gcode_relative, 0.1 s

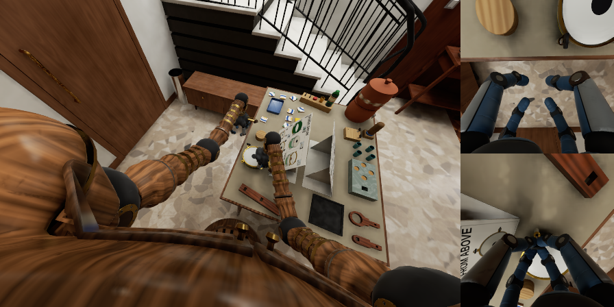R 593 -52 105, 0 0 -100, 41 91 0, 6, tips 0 -13 178, 13 -1 177, -1 12 178, -13 1 178. L 814 166 119, 0 0 -100, -78 -63 0, 55, tips 0 37 178, 37 0 179, 0 -37 178, -37 0 178. Base. Camera 102 20 1018, 48 15 -86, 29 -96 0

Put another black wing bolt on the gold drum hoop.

T1 G91 G1 X0.8 Y0.1 Z-1.7 A0.0 B0.0 C0.0 S0.0
T2 G91 G1 X0.0 Y0.0 Z0.0 A0.0 B0.0 C0.0 S54.6
